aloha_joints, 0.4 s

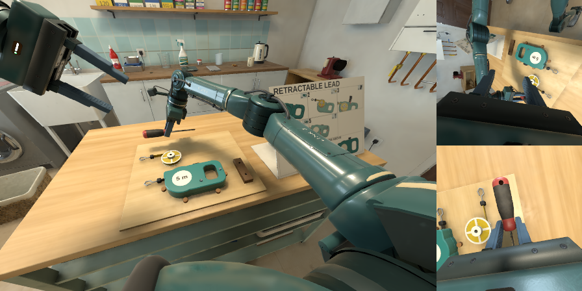R joints 90 8 -82 38 -77 78 -56, 647 -30 80, 9 43 -90, 99 -11 4, 27. L joints 111 40 -80 90 -43 76 -128, 442 48 308, -7 -73 -69, 7 68 -73, 60. Torso joints 310. Base. Camera 109 -32 400, 73 -30 -62, -38 -93 0
[1.942, 0.693, -1.402, 1.565, -0.755, 1.324, -2.241, 0.54, 1.579, 0.133, -1.427, 0.659, -1.341, 1.370, -0.971, 0.24, 0.310, 0.000, 0.000, 0.000]

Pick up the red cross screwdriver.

[1.942, 0.693, -1.402, 1.565, -0.755, 1.324, -2.240, 0.54, 1.584, 0.388, -1.349, 1.090, -1.284, 1.324, -0.784, 0.00, 0.310, 0.000, 0.000, 0.000]
